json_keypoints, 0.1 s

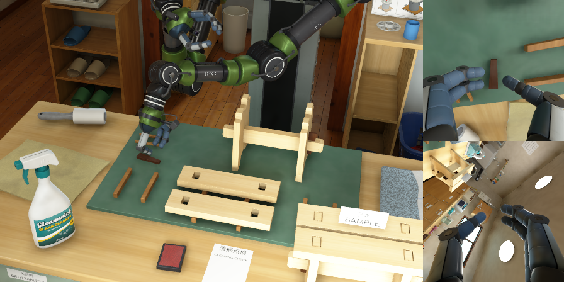R 539 -130 420, 49 87 -1, -62 35 70, 26, tips 0 -22 145, 12 21 146, -12 21 147. L 588 -285 54, -1 1 -100, 96 -28 -2, 28, tips 0 23 129, 12 -22 130, -12 -22 130. Base. Camera 1877 193 1058, -79 -19 -58, -24 97 2
{"right": {"points": [480.7, -235.4, 420.5, 553.0, -138.4, 403.9, 524.8, -122.6, 436.0], "thumb": [0.0, -21.9, 145.5], "index": [11.5, 20.8, 146.3], "middle": [-11.5, 20.8, 146.5]}, "left": {"points": [589.9, -286.4, 174.5, 611.1, -292.2, 54.1, 565.2, -278.8, 54.9], "thumb": [0.0, 22.8, 129.3], "index": [11.5, -22.1, 130.2], "middle": [-11.5, -22.1, 130.2]}, "base": [0.0, 0.0, 0.000]}

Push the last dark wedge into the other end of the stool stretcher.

{"right": {"points": [480.7, -235.6, 420.5, 553.1, -138.6, 403.7, 524.7, -122.6, 436.1], "thumb": [0.0, -22.3, 145.7], "index": [11.5, 21.5, 146.5], "middle": [-11.5, 21.1, 146.6]}, "left": {"points": [589.6, -286.2, 168.4, 610.7, -292.0, 48.0, 565.0, -278.6, 48.8], "thumb": [0.0, 23.0, 129.3], "index": [11.5, -22.3, 130.3], "middle": [-11.5, -22.1, 130.3]}, "base": [0.0, 0.1, 0.000]}
